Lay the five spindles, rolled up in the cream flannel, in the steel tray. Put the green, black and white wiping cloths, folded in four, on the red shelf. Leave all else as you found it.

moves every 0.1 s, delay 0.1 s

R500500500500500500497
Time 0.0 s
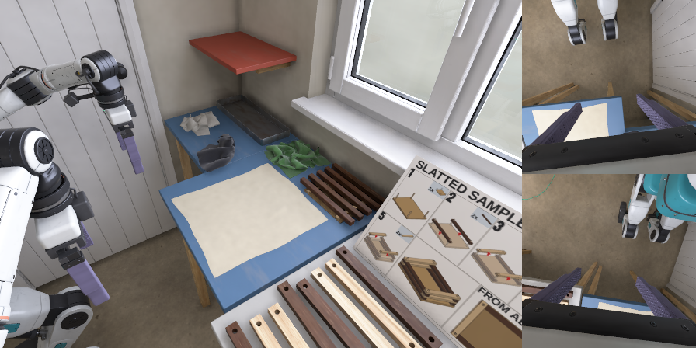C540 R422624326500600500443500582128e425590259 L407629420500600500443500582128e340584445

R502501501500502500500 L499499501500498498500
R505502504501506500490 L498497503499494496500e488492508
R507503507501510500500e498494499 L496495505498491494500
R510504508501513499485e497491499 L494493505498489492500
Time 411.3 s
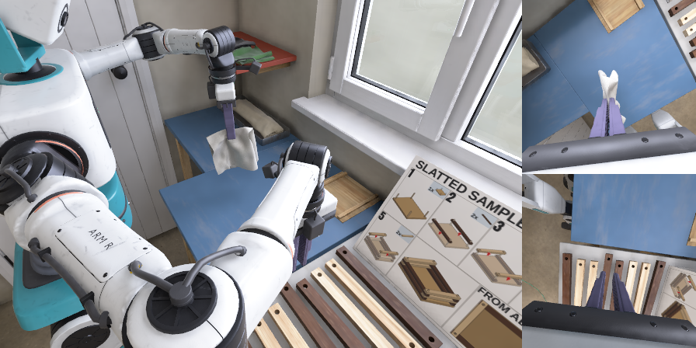C540 R519639340500600499585500553017e488562273 L478619435504600503514502401003e418565480

hold
hold
hold
hold
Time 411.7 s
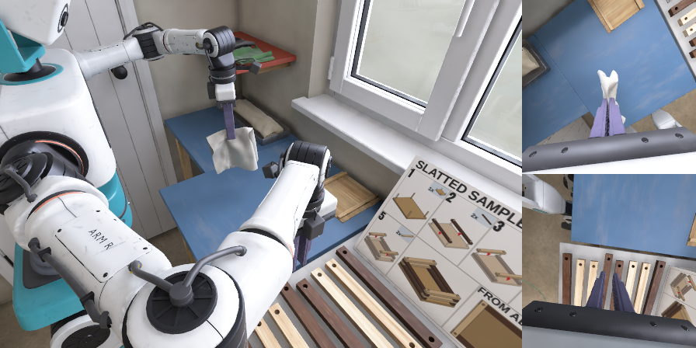C540 R519639340500600499585500553017e488562273 L478619435504600503514502401003e418565480

hold
hold
R500498500e500495500 L500498500e500498501
R500492500e500489500 L500492500e500492501
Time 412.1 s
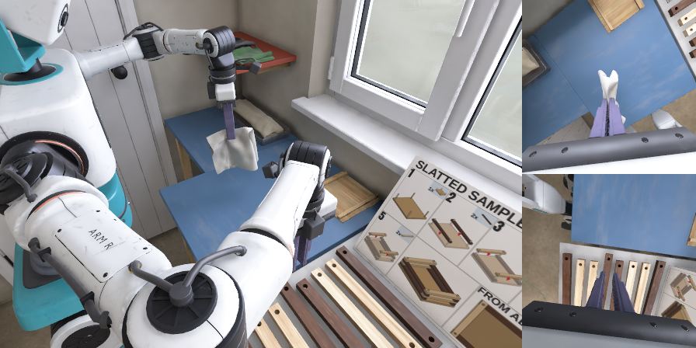C540 R519639340500600499585500553017e488562273 L478619435504600503514502401003e418565480

R500484500e500482500 L500484500e499484501
R500479499e500478500 L499479500e499478500
R500477500e500477500 L500477500e500477500
R500480500e500479500 L500479500e500479500
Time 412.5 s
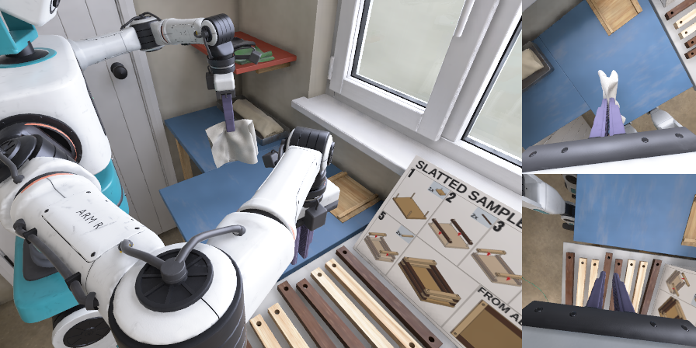C540 R519631340500600500585500553017e488555273 L478612435504600503514502401003e417559480

R500487500e500485500 L500486500e500486500
hold
R500499500
hold
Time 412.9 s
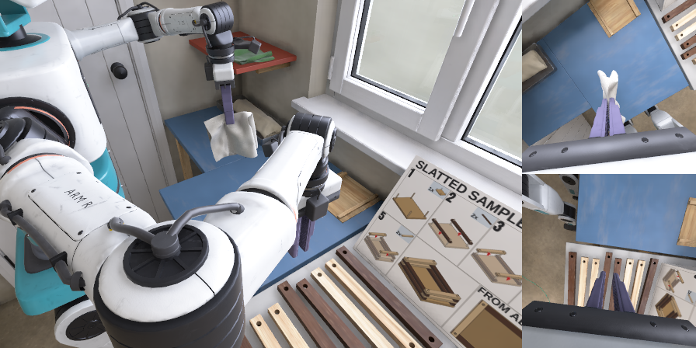C540 R519627340500600499585500553017e488549273 L478607435504600503514502401003e418553480

hold
hold
hold
L496494506502504498500
L491488513503507497500
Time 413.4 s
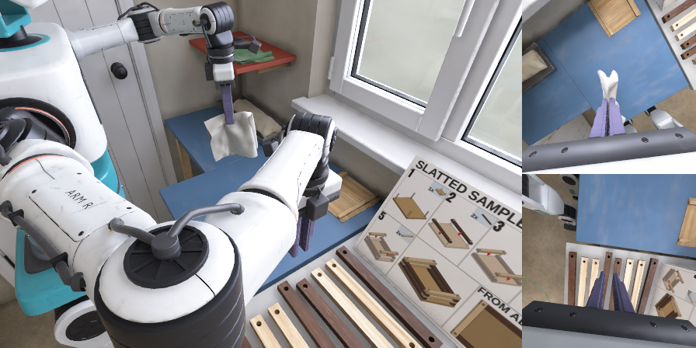C540 R519627340500600499585500553017e488549273 L478607436504600503513502401003e418553480

L487483519505510497500
L485481523506513496500
L484479524506514496500e474480517
L484479525506514496500e472479516
